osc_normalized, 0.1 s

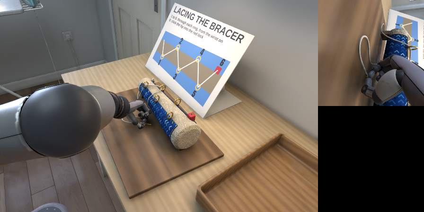R 523 -170 13, 33 -48 -81, 84 54 3, 0, tips 14 31 90, 16 45 91, 5 37 57, -8 34 51. Base. Camera 208 -573 509, 52 57 -63, 74 -67 1

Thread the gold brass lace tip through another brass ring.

[0.000, 0.000, 0.000, 0.000, 0.000, 0.000, 0.99, 0.000, 0.000, 0.000, 0.000, 0.000, 0.000, 0.000, 0.000, 0.000, 0.000, 0.000, 0.000, 0.000, 0.000, 0.000]
